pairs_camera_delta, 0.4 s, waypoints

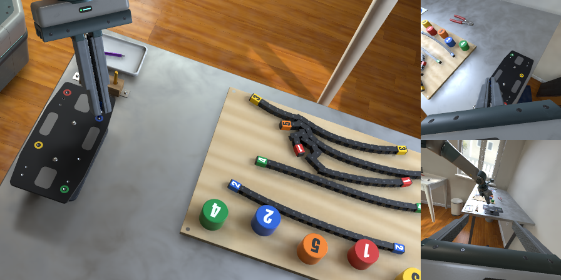R -570 -329 796, 79 58 18, -35 68 -65, 128. L -168 -54 904, 9 89 45, -88 28 -37, 5. Camera 839, 19 -52 -83

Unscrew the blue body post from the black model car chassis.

R: position x=+0 y=+0 z=+0 rotation rx=-0.1 ry=+0.0 rz=+0.0 | L: position x=+1 y=+0 z=-1 rotation rx=+3.8 ry=-11.8 rz=-18.4 grip=-5
